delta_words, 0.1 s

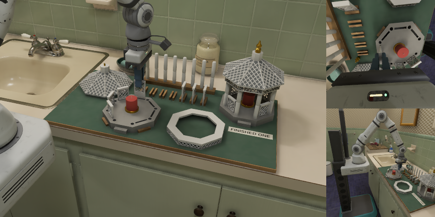R -65 516 909, 0 100 0, -29 0 -96, 7. Base. Camera 1413, 1 56 83, 100 -2 0

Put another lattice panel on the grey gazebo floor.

R left 1 down 7 away 1 close 1 B500500500
